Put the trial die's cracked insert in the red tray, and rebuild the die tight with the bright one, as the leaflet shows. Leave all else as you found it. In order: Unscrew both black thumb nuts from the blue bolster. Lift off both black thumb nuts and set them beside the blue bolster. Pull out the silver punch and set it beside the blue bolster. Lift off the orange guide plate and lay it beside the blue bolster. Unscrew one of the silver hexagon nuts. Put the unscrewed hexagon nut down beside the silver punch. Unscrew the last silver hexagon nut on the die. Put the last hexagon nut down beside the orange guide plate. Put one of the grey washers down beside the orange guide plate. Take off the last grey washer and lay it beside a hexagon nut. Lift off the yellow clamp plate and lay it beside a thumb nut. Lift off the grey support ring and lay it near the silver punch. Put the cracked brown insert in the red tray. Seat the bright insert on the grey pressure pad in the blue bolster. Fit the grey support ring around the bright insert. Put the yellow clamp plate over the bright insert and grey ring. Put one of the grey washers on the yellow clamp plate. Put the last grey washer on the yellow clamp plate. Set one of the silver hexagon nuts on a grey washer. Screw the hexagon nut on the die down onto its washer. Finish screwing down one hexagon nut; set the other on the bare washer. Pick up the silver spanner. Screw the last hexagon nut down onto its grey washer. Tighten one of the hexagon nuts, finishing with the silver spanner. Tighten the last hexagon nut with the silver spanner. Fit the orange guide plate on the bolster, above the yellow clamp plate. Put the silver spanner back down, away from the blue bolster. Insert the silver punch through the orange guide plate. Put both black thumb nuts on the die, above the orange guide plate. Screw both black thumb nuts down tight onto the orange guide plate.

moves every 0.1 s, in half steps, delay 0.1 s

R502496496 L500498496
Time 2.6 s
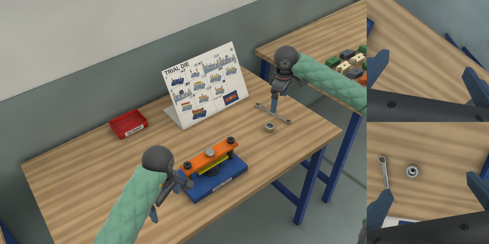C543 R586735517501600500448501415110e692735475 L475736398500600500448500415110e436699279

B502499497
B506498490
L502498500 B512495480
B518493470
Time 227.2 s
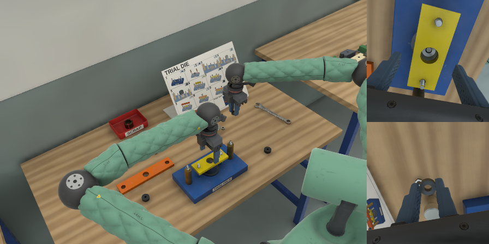C543 R544766538500600501558500419023e667700512 L512760473500600500557500418078e413708395

R470458409e470476499 L419462528
R470462411498502500500e470480499 L400486534
R470462411e466480499 L398498534
R470468407e462482500 L400508534
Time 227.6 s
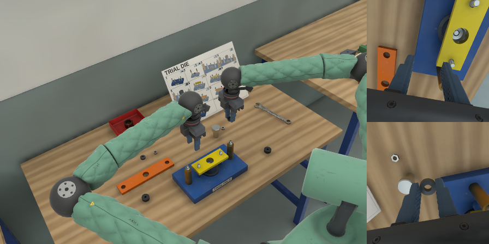C543 R537757519500600500557500418023e663692511 L494753479500600500557499418040e410706388

R470474405e458480500 L402512534
R470480405e454482500 L402520534502498502500
R472486405e452486500 L402528534
R474492409e452488500 L406532534
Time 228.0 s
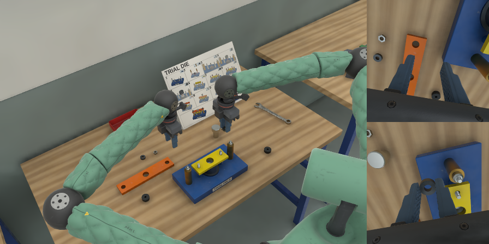C543 R530753498500600500557500418023e656686510 L472757487500600500558500418040e406710381

R476496419 L408534534
R481498435 L406538534
R490496458 L410544534
R497496478 L423550531
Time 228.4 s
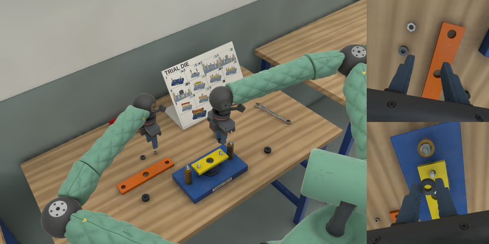C543 R524752482500600500557500418023e647682509 L451765495500600500558500418040e403716378

L437558525
L461550514
L484540505e502520510
L498518502e503510512
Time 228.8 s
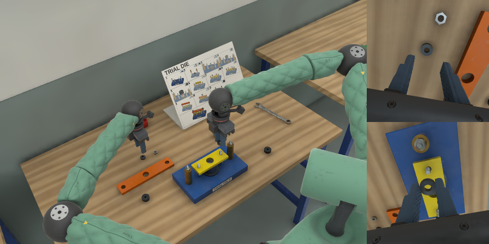C543 R524752481500600500557500418023e646682509 L438778499500600500558500418040e403722378

Le504504510
hold
hold
R502498500
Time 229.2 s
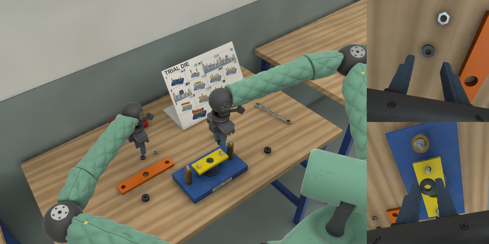C543 R524752481500600500557500418023e646682509 L438779499500600500558500418040e403722377

hold
R504498500 L504496500
R506498500 L506494500
hold
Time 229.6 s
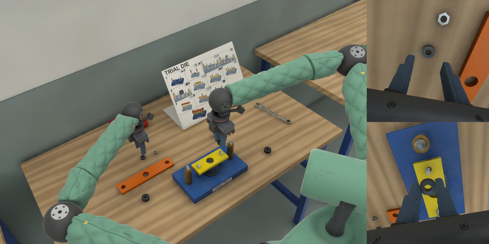C543 R524752481500600500557500418023e646682509 L438779500500600500558500418040e403722378

hold
hold
R502514498 L502514498
R502532498e488518507 L502534498
R502540500 L502544500
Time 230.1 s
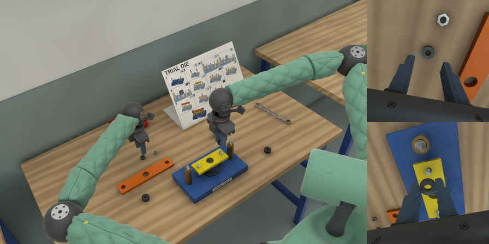C543 R524754481500600500557500418023e646683509 L439780499500600500558500418040e403723378

R502540498 L502544500
R502530498 L504532498
R502520498 L504522498
R504512498 L502508498
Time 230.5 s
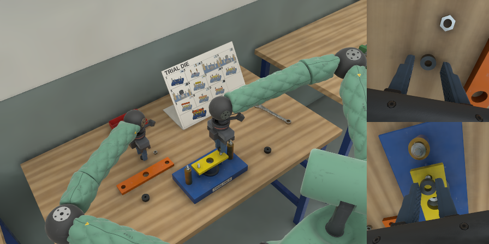C543 R524763481500600500557500418023e645687511 L439790500500600500558500418040e403727378

R504510498
hold
hold
L502496500500500500460
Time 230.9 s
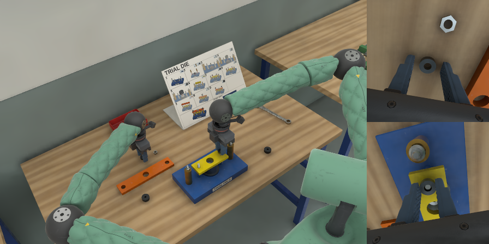C543 R524765481500600500557500418023e645688511 L439792499500600500558500418040e402728378

hold
R502498498
hold
hold
hold
